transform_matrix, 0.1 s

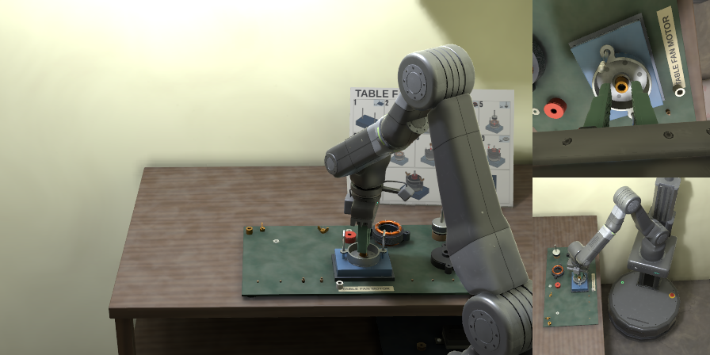R 401 -349 931, 0 0 -100, -9 100 0, 23. Camera 20 1298 1965, 31 -83 -46, -94 -35 0
matrix: -0.996 -0.088 0.003 0.401 -0.088 0.996 0.000 -0.349 -0.003 0.000 -1.000 0.931; gripper: 0.023

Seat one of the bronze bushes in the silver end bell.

matrix: -0.996 -0.088 0.002 0.401 -0.088 0.996 -0.001 -0.348 -0.002 -0.001 -1.000 0.931; gripper: 0.000
